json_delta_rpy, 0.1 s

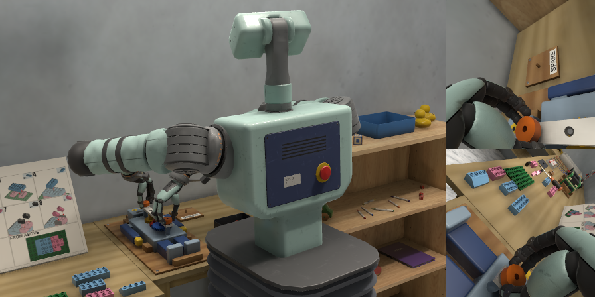R 395 112 98, 1 -1 -100, 2 100 -1, 20, tips 13 24 104, 21 56 105, 5 57 105. L 560 103 99, 0 1 -100, -56 83 1, 32, tips 13 -17 105, 21 -61 105, 5 -61 106. Base. Camera -1024 862 754, 80 -54 -27, -56 -83 -2

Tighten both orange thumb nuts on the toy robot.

{"right": {"position": {"x": -0.7, "y": -0.1, "z": -0.3}, "rotation": {"roll": -0.1, "pitch": 0.2, "yaw": -9.2}, "grip": 0.06}, "left": {"position": {"x": -0.5, "y": 0.3, "z": -0.4}, "rotation": {"roll": 0.2, "pitch": 0.1, "yaw": 9.2}, "index": {"index_x": -0.9, "index_y": -1.0, "index_z": 0.0}}}
